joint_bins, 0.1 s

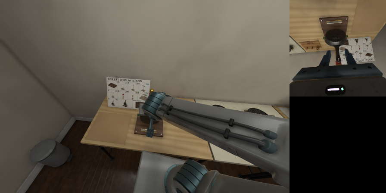R joints -53 -23 1 140 -28 41 63, 297 202 371, 49 13 -86, -16 99 6, 46. Torso joints 581. Base. Camera 2 168 792, 68 15 -71, 22 -98 0

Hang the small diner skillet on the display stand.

done
